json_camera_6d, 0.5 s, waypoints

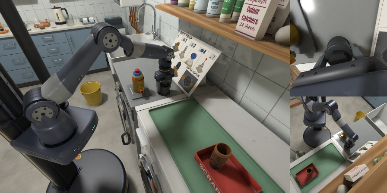R 116 -56 940, 3 77 63, 88 -32 34, 71. Base. Camera 1448, -4 -77 -64
{"arm": {"position": [0.116, -0.056, 0.940], "rotation": [-0.469, -0.548, 0.692, 0.882, -0.320, 0.345], "gripper": 0.071}, "base": [0.000, 0.000, 0.000]}

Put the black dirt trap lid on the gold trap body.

{"arm": {"position": [0.106, -0.152, 0.862], "rotation": [-0.880, -0.280, 0.384, 0.474, -0.574, 0.668], "gripper": 0.062}, "base": [0.000, 0.000, 0.000]}
